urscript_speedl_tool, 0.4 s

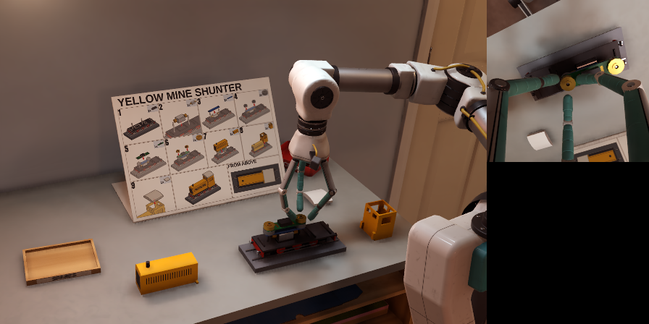R 171 774 1185, 0 100 0, -89 0 45, 30, tips 0 -21 199, 18 11 199, -18 11 199. Camera 878, 3 48 88, 100 -5 0

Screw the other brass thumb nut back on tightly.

speedl(in_tool([-0.002, 0.002, 0.016, 0.00, 0.00, -0.32]), a=5)
rq_move(213)
set_thumb([0.000, 0.000, 0.000])
set_index([0.000, 0.000, 0.000])
set_middle([0.000, 0.000, 0.000])
